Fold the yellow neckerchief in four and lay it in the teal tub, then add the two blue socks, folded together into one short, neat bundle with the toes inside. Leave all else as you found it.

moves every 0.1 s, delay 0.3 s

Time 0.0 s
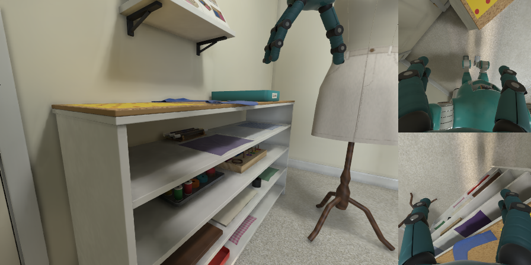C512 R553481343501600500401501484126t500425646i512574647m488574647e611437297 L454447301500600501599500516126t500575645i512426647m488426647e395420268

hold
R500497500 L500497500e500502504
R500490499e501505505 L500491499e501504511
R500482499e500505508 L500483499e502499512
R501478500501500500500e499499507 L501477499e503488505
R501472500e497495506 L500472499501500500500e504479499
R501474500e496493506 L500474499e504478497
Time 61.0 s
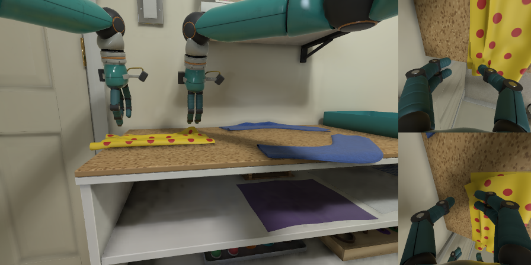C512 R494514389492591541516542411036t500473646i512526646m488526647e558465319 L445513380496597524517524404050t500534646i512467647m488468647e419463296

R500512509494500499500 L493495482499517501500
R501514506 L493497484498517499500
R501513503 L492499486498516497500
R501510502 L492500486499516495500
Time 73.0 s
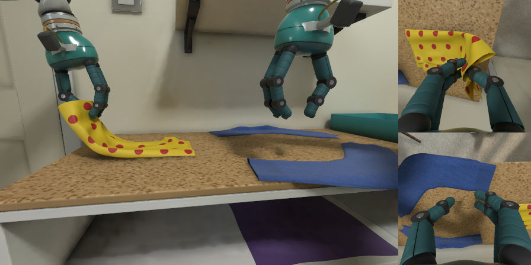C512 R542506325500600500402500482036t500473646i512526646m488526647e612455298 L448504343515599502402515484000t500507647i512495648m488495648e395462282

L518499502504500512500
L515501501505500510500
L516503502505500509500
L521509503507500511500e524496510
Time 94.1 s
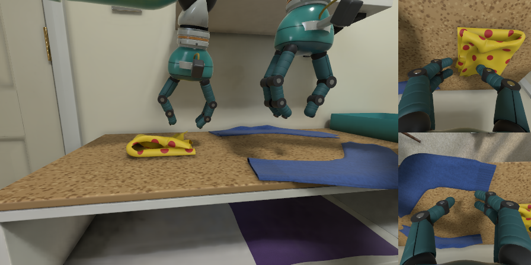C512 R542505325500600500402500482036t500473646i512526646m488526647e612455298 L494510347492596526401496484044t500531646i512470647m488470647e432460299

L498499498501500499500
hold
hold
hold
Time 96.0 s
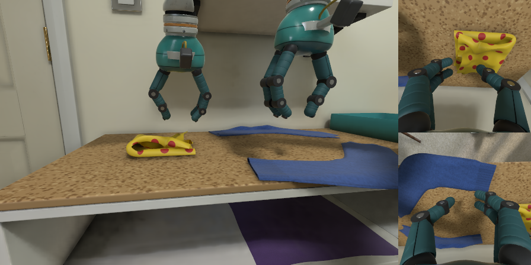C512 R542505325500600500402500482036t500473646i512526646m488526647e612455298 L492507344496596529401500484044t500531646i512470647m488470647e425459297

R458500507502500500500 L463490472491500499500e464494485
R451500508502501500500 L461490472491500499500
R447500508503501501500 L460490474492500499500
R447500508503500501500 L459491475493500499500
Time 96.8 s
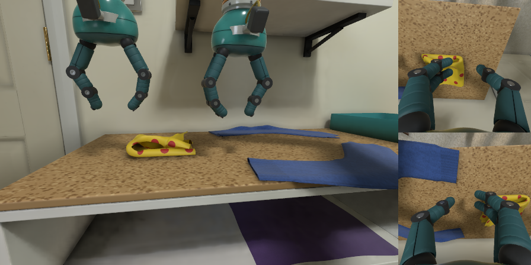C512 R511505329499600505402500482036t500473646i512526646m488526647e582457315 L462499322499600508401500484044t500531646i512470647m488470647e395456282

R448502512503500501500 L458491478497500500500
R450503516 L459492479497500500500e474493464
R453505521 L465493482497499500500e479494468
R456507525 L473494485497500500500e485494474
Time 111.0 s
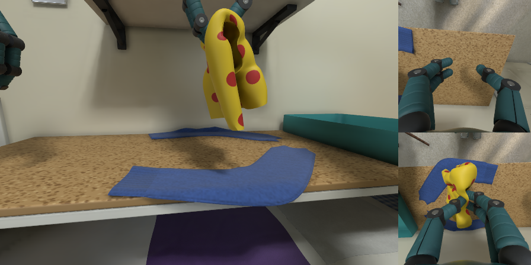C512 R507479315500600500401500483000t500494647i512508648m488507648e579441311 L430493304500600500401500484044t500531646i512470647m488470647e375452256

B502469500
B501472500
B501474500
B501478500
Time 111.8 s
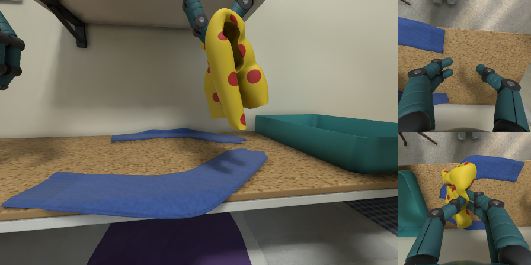C512 R507479315500600500401500483000t500494647i512508648m488507648e579441311 L430493304500600500401500484044t500531646i512470647m488470647e375452256

B500496500
hold
hold
hold
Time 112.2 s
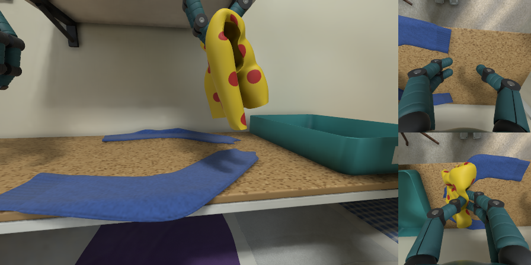C512 R507479315500600500401500483000t500494647i512508648m488507648e579441311 L430493304500600500401500484044t500531646i512470647m488470647e375452256

hold
hold
hold
hold
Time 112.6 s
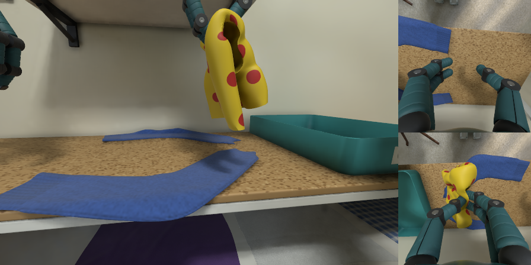C512 R507479315500600500401500483000t500494647i512508648m488507648e579441311 L430493304500600500401500484044t500531646i512470647m488470647e375452256

hold
hold
hold
hold
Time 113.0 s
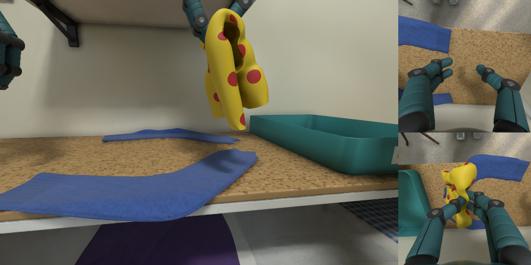C512 R507479315500600500401500483000t500494647i512508648m488507648e579441311 L430493304500600500401500484044t500531646i512470647m488470647e375452256

hold
hold
hold
hold
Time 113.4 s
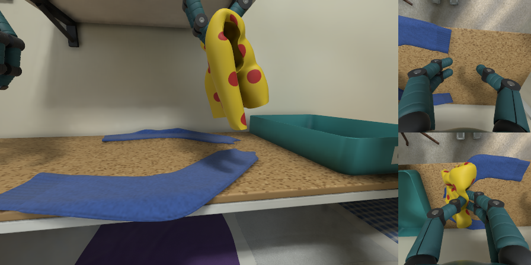C512 R507479315500600500401500483000t500494647i512508648m488507648e579441311 L430493304500600500401500484044t500531646i512470647m488470647e375452256

hold
R502500501
R513499505e514493493
R526497510e525491488
R538495514
R545496516
R549495518500501500500
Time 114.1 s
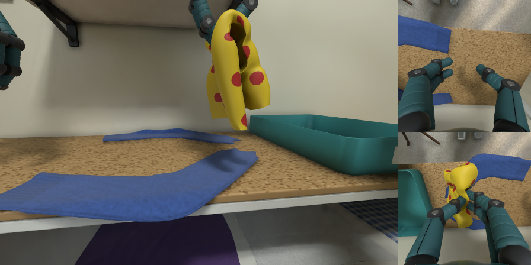C512 R512478317500600500401500483000t500494647i512508648m488507648e585439309 L430493304500600500401500484044t500531646i512470647m488470647e375452256

R550495519
R549495520e530504482
R547496522e526502482
R544497526e519502486
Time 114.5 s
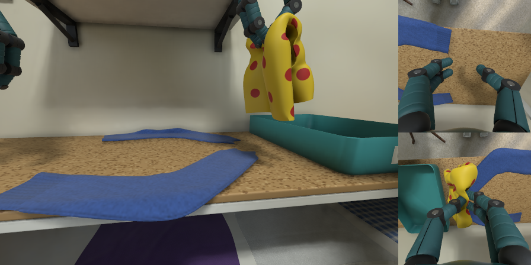C512 R533476325499600500401499484000t500494647i512508648m488507648e601442302 L430493304500600500401500484044t500531646i512470647m488470647e375452256

R541499530
R537500536
R535501539
R533502540
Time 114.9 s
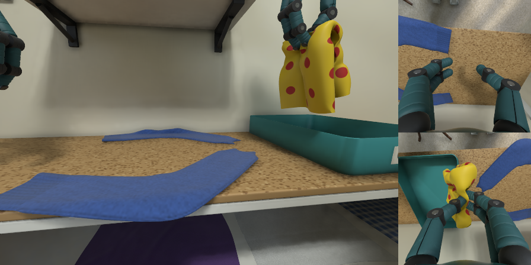C512 R552475337499600500401499484000t500494647i512508648m488507648e610443296 L430493304500600500401500484044t500531646i512470647m488470647e375452256

R533503540
R532503538
R531504537
R530505535e486499510
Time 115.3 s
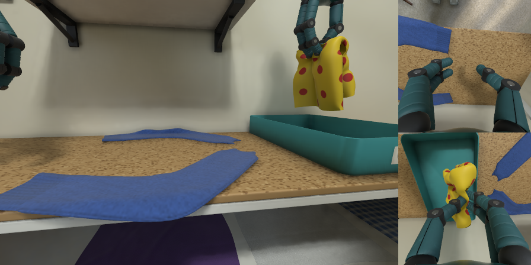C512 R566476354499600499401499484000t500494647i512508648m488507648e608445298 L430493304500600500401500484044t500531646i512470647m488470647e375452256

R529506533e484499511
R526507530e482500512
R522512527
R516518520
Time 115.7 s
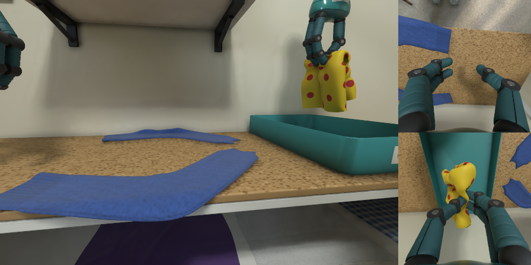C512 R580478369500600499401500484000t500494647i512508648m488507648e602446303 L430493304500600500401500484044t500531646i512470647m488470647e375452256

R510524513
R506529508
R502531504
R497531502501501497500
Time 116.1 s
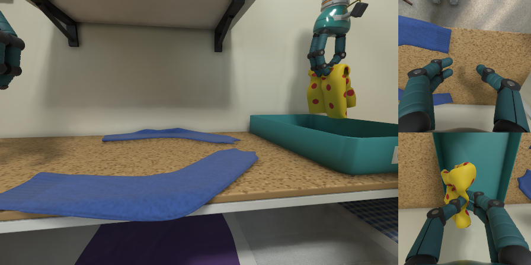C512 R587485378500600499401500484000t500494647i512508648m488507648e597448307 L430493304500600500401500484044t500531646i512470647m488470647e375452256

R492529500501501495500
R486528499501500493500
R482527498501500491500
R479526497502500490500e498504502
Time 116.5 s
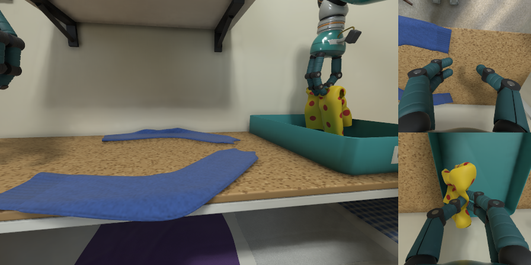C512 R586498379504600500401504484000t500494647i512508648m488507648e600454307 L430493304500600500401500484044t500531646i512470647m488470647e375452256

R478524497502500491500
R478522497501500492500
R478522497501500492500
R479521497501500493500
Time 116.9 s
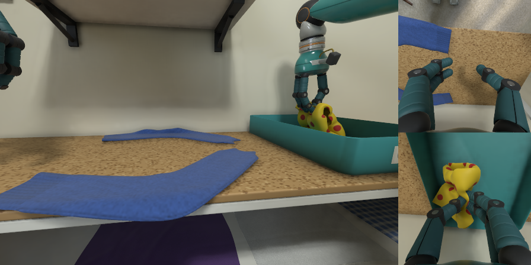C512 R578510377518598503403518484000t500494647i512508648m488507648e600457307 L430493304500600500401500484044t500531646i512470647m488470647e375452256

R481519497501500495500
R485515498500500497500
R489511498500500498500
R494506499
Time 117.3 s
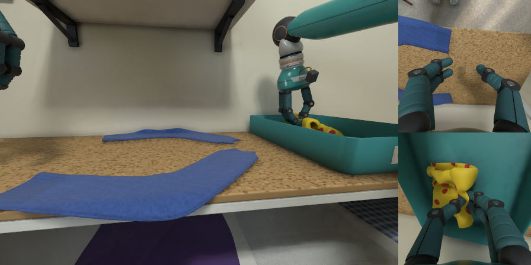C512 R570518376527596505405528485000t500494647i512508648m488507648e595461310 L430493304500600500401500484044t500531646i512470647m488470647e375452256

hold
hold
hold
hold
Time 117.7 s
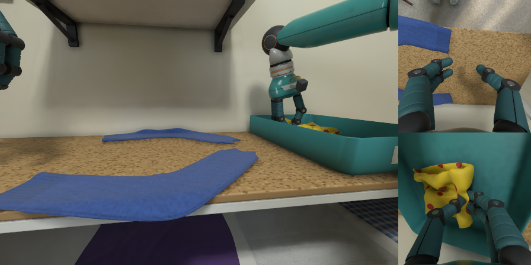C512 R567521376529595505406530485000t500494647i512508648m488507648e593462311 L430493304500600500401500484044t500531646i512470647m488470647e375452256

hold
hold
hold
hold
hold
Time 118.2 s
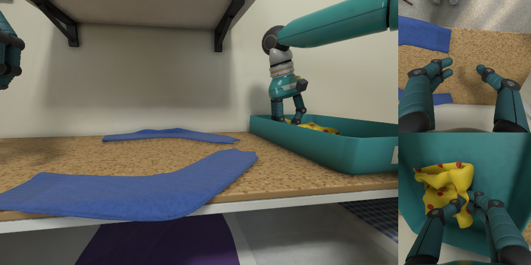C512 R567521376529596505406529485000t500494647i512508648m488507648e593462311 L430493304500600500401500484044t500531646i512470647m488470647e375452256

hold
hold
hold
hold
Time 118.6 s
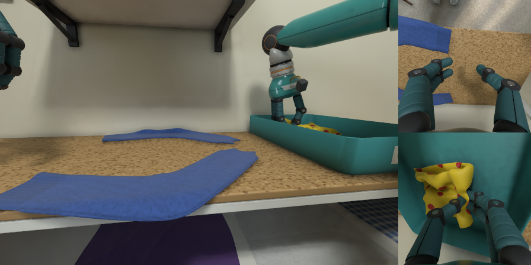C512 R567521376529596505406529485000t500494647i512508648m488507648e593462311 L430493304500600500401500484044t500531646i512470647m488470647e375452256

hold
hold
hold
hold
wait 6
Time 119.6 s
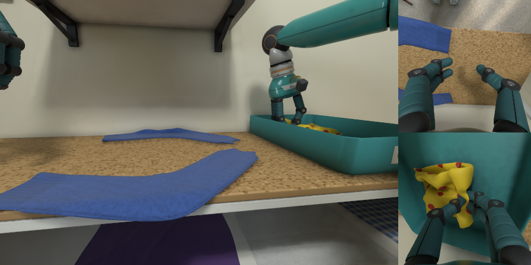C512 R567521376529596505406529485000t500494647i512508648m488507648e593462311 L430493304500600500401500484044t500531646i512470647m488470647e375452256

hold
hold
hold
hold
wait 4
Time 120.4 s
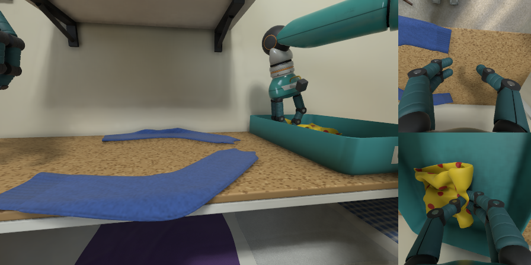C512 R567521376529596505406529485000t500494647i512508648m488507648e593462311 L430493304500600500401500484044t500531646i512470647m488470647e375452256

hold
hold
hold
hold
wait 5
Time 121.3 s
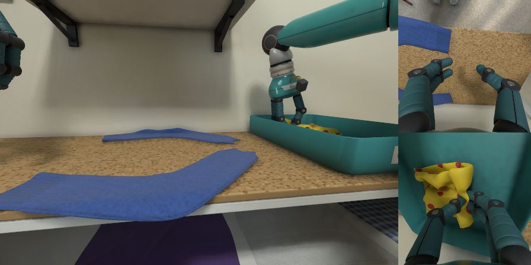C512 R567521376529596505406529485000t500494647i512508648m488507648e593462311 L430493304500600500401500484044t500531646i512470647m488470647e375452256

hold
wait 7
R499499500500500503500t500513494
R498498500499500505500t500508495i500493496m500494496
R497497500499500506500t500496498i500503498m500503498
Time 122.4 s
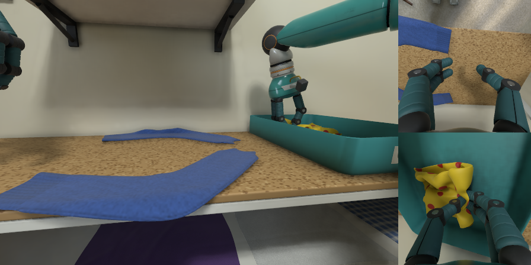C512 R567521376529596505406529485000t500494647i512508648m488507648e593462311 L430493304500600500401500484044t500531646i512470647m488470647e375452256

R497497500499500507500t500486499i500511499m500511499
R497498499499500507500t500484499i500512499m500513499
R497498499499500507500i500511500m500511500
R497498500499500507500t500494500i500505500
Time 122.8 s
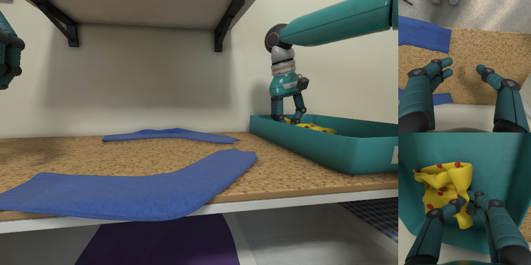C512 R565521375522597504404522484000t500493646i512508646m488508646e595462311 L430493304500600500401500484044t500531646i512470647m488470647e375452256

R497497500499500506500t500499500
R496493499499500505500
R496487499500500504500
R498481497500500504500
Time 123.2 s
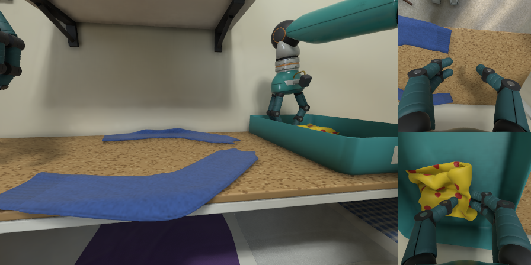C512 R564520375512599502402512484024t500478645i512520646m488520646e596463310 L430493304500600500401500484044t500531646i512470647m488470647e375452256

R500476494499500504500
R505473491499500504500e509487492
R510472489500500504500e513486491
R512474488499500503500e514487488
